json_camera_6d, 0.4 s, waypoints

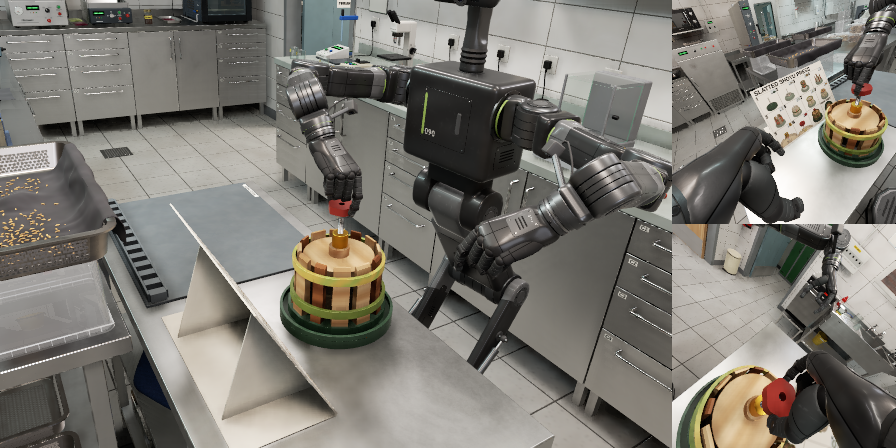R 12 -39 1132, -4 89 45, 63 38 -68, 30, tips 15 15 124, 15 77 125, 7 45 63, -10 42 56, -22 42 51. L 236 63 902, -14 62 77, 97 -6 23, 43, tips 15 -7 124, 15 -87 125, 6 -44 74, -10 -40 66, -22 -39 60. Base. Camera 741, 5 -89 -45
{"right": {"position": [0.012, -0.039, 1.132], "rotation": [0.779, -0.257, 0.572, 0.626, 0.376, -0.683], "gripper": 0.030, "thumb": [0.015, 0.015, 0.124], "index": [0.015, 0.077, 0.125], "middle": [0.007, 0.045, 0.063], "ring": [-0.010, 0.042, 0.056], "little": [-0.022, 0.042, 0.051]}, "left": {"position": [0.236, 0.063, 0.902], "rotation": [-0.189, -0.783, 0.592, 0.971, -0.061, 0.230], "gripper": 0.043, "thumb": [0.015, -0.007, 0.124], "index": [0.015, -0.087, 0.125], "middle": [0.006, -0.044, 0.074], "ring": [-0.010, -0.040, 0.066], "little": [-0.022, -0.039, 0.060]}, "base": [0.000, 0.000, 0.000]}

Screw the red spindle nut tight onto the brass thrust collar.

{"right": {"position": [0.012, -0.030, 1.136], "rotation": [0.779, -0.255, 0.573, 0.626, 0.376, -0.684], "gripper": 0.015, "thumb": [0.016, 0.038, 0.120], "index": [0.018, 0.055, 0.121], "middle": [0.007, 0.045, 0.063], "ring": [-0.010, 0.042, 0.057], "little": [-0.021, 0.041, 0.052]}, "left": {"position": [0.237, 0.063, 0.902], "rotation": [-0.189, -0.782, 0.593, 0.971, -0.061, 0.230], "gripper": 0.043, "thumb": [0.015, -0.007, 0.124], "index": [0.015, -0.087, 0.125], "middle": [0.006, -0.044, 0.074], "ring": [-0.010, -0.040, 0.065], "little": [-0.021, -0.039, 0.060]}, "base": [0.000, 0.000, 0.000]}
